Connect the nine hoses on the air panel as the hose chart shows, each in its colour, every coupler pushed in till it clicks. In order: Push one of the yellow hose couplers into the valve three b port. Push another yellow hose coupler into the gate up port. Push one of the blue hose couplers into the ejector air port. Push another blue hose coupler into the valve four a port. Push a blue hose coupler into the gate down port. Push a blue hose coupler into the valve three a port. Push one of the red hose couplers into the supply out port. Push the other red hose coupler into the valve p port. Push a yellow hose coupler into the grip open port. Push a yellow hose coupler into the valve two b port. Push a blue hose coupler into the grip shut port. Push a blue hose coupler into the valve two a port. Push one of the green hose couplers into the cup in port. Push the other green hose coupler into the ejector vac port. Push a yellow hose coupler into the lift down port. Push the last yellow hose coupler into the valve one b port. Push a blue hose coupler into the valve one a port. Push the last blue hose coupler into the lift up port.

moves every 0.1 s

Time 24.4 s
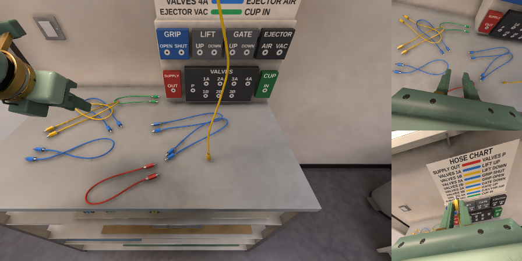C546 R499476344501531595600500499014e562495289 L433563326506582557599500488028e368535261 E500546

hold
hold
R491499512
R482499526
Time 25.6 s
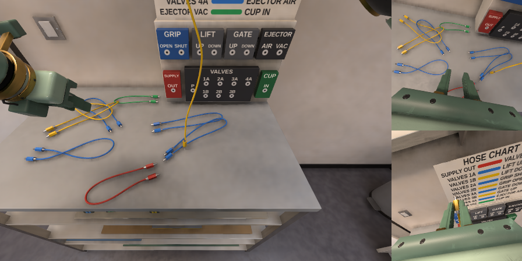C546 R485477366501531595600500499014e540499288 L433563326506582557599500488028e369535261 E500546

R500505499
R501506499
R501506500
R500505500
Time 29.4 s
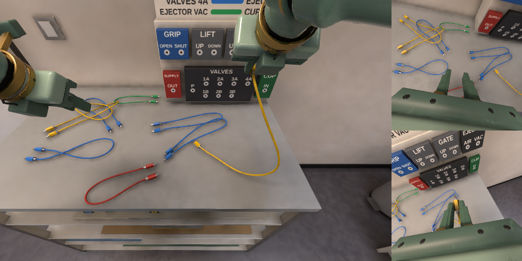C546 R533545334509574567599500486014e597518291 L433563326506582557599500488028e368535261 E500546

R535532500489504501500
R530527499491503501500
R523522499493503501500
R513512499
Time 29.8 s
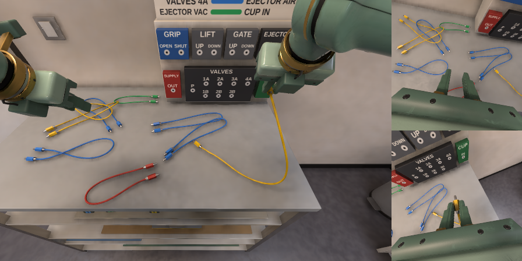C546 R544556334510582557598500481014e607528286 L433563326506582557599500488028e368535261 E500546

hold
hold
hold
hold
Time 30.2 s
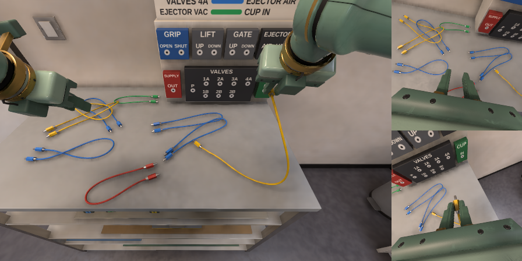C546 R545556334511582557598500481014e608528286 L433563326506582557599500488028e368535261 E500546

L514509505500493500500
L529519510499486500500
L541523516497482502500
R501500500 L548523520495478503500
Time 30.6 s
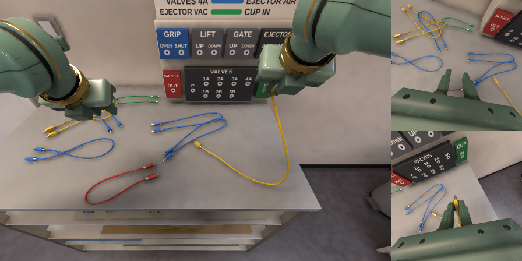C546 R545556334511582557598500481014e608528286 L447571332492584554599502511028e379533277 E500546

L556520525490475505500
L560515528485474506500
L556509526484478506500
L547505522485483504500
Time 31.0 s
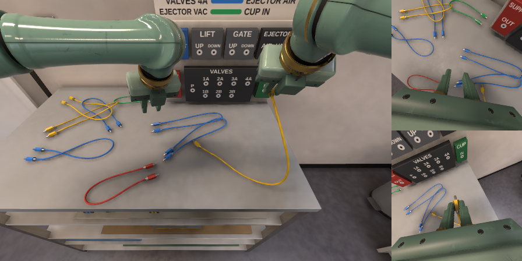C546 R545556334511582557598500481014e607528286 L471578343468591527589518543028e417523300 E500546

L541503519485485502500
L538505517488485501500
L537511514493486500500
L536515511496488500500
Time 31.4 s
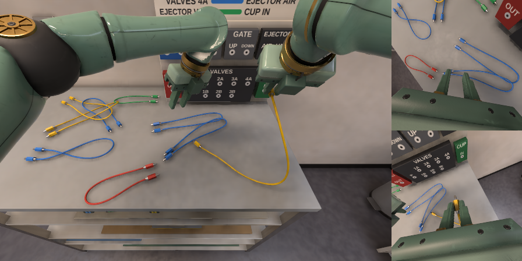C546 R545556334511582557598500481014e608528286 L488581350462592505576528558028e448525303 E500546

L531520507501489500500
L522529497512493499500
L514538489521496500500
L509539485524500500500
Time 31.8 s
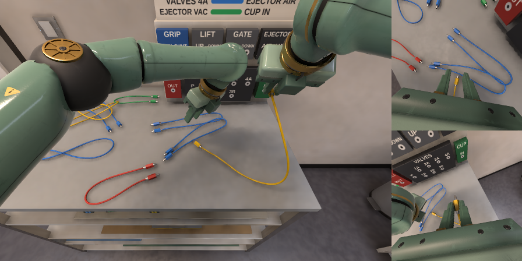C546 R545556334511582557598500481014e608528286 L498595348460590520570516570028e458531302 E500546

L510538483524503501500e491507503
L512529486518504501500e503510501
L515519491510503501500
L510509495505501500500
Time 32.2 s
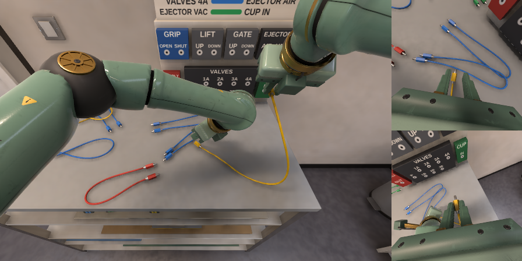C546 R545556334511582557598500481014e608528286 L502606343460582541573501569028e459534303 E500546

L504503497
L500500500
hold
hold
hold
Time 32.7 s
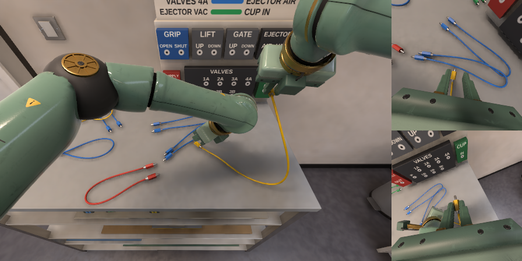C546 R545556334511582557598500481014e608528286 L503607343461582542573500568028e459535302 E500546

hold
hold
L499498499
hold
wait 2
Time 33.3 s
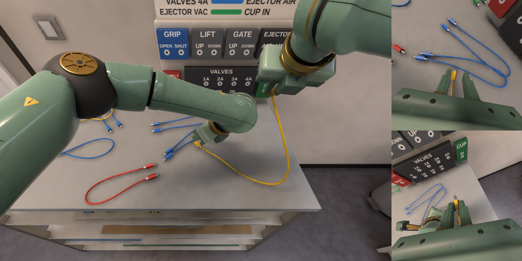C546 R545556334511582557598500481014e608528286 L503607343461582542573499568028e459534302 E500546

L499509499500501501500
L498518498
L499520498500501500500
L499518499
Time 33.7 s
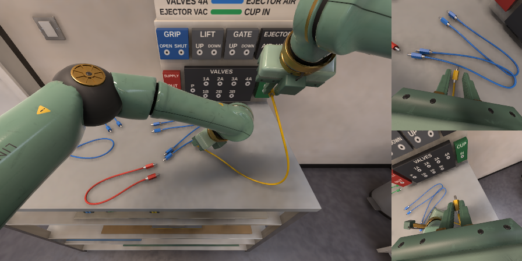C546 R545556334511582557598500481014e608528286 L502614342461582543574500567028e460538303 E500546

L499514499
L500511499
L500506499
hold
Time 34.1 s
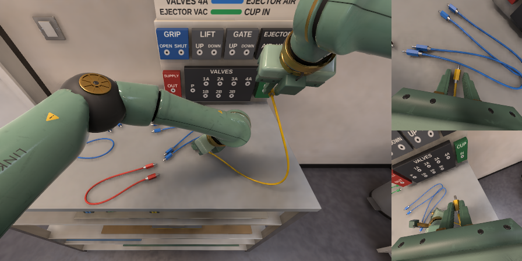C546 R545556334511582557598500481014e608528286 L502618342461582543574500567028e460542303 E500546

hold
hold
L500499499500500500472
hold
hold
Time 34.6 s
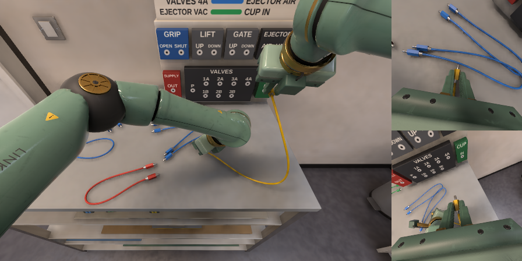C546 R545556334511582557598500481014e608528286 L502618342461582543574500567013e460542303 E500546

hold
R498500499500499500500 L497492500500504500500
R495502498500497500500 L492479501500512500500
R492504497500495500500 L486468501500519500500
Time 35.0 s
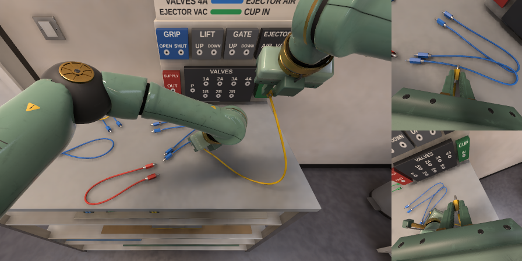C546 R544557334509582557599500483014e607529286 L501614342465582546580500561013e455538304 E500546

R491504496500494500500 L481461499500522500500
R491505496500494500500 L479458496499521500500
R490505496500494500500 L477457493499520501500
R490505496500494500500 L475458491500518501500
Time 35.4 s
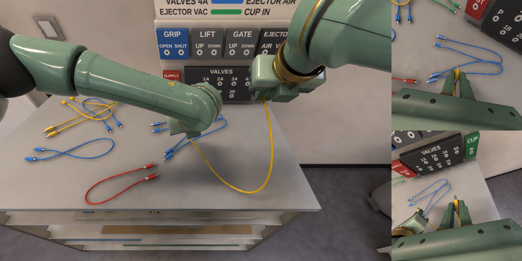C546 R539560332503582557600500494014e607531287 L490594340484582555596500528013e434526304 E500546

R491505496500494500500 L474460489500516501500
R492504497500495500500 L474461487499515501500
R492504497500495500500 L474461487499514500500
R491504496500495500500 L475463488500513500500
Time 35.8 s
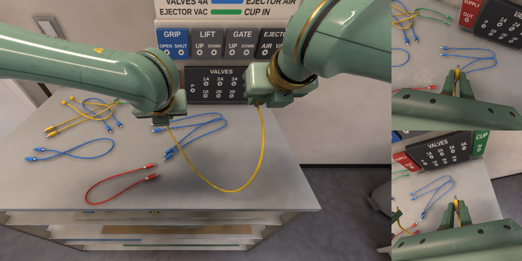C546 R535562331499582557600500502014e606534288 L479577335497582558600499505013e412518297 E500546

R492504497500495500500 L477467488500512501500
R493504497500495500500 L480471489499511501500
R494504497500496500500 L483475491499509500500
R496502498500497500500e498507502 L488482494500506500500
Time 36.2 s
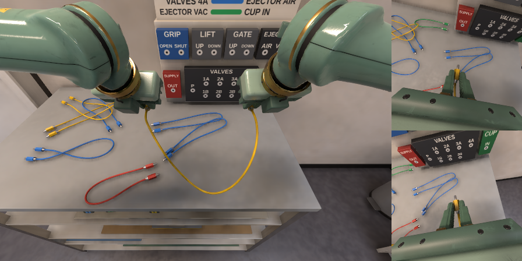C546 R532564330495582557600500509014e605536289 L471564331506582557599500490013e397515288 E500546

R498500499 L494492498
L499498500
hold
hold
hold
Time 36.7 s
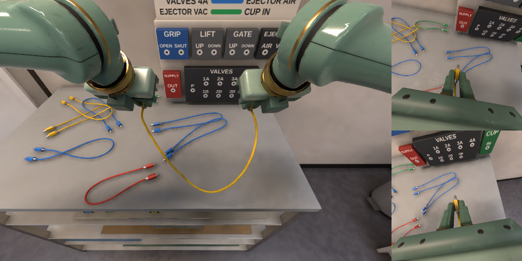C546 R532564330494582557600500509014e605537290 L470563331506582557599500489013e395515286 E500546

hold
B501498500
B505492500
B510484500
